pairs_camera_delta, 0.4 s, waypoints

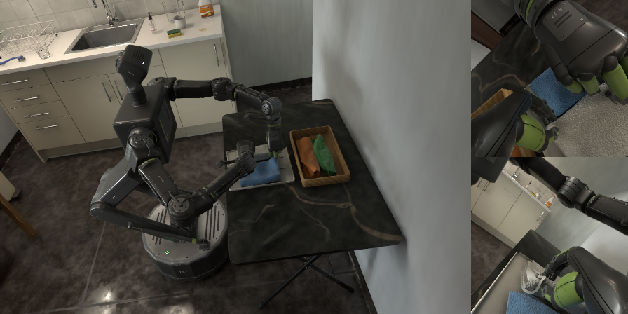R 38 -3 1450, 12 36 92, -9 -92 37, 7, tips 16 38 123, 23 59 124, 6 62 125, -10 43 56, -22 42 51. L 163 -22 1447, 12 43 89, -9 -89 45, 6, tips 17 -36 124, 24 -57 124, 6 -58 124, -10 -43 56, -22 -42 51. Base. Camera 1029, -15 -73 -66

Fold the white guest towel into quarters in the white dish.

R: position x=-2 y=-12 z=-3 rotation rx=+10.8 ry=-1.4 rz=-0.6 grip=-7 thumb thumb_x=+0 thumb_y=+8 thumb_z=-3 index index_x=-1 index_y=-5 index_z=-2 middle middle_x=+0 middle_y=-6 middle_z=-2 ring ring_x=+0 ring_y=+0 ring_z=+0 little little_x=+0 little_y=+0 little_z=+0 | L: position x=+0 y=-10 z=+0 rotation rx=+2.2 ry=-0.5 rz=+0.1 grip=-6 thumb thumb_x=+0 thumb_y=-13 thumb_z=-4 index index_x=-1 index_y=+5 index_z=-2 middle middle_x=+0 middle_y=+5 middle_z=-2 ring ring_x=+0 ring_y=+0 ring_z=+0 little little_x=+0 little_y=+0 little_z=+0 | base forward=+0 left=+0 turn_left=+0.0
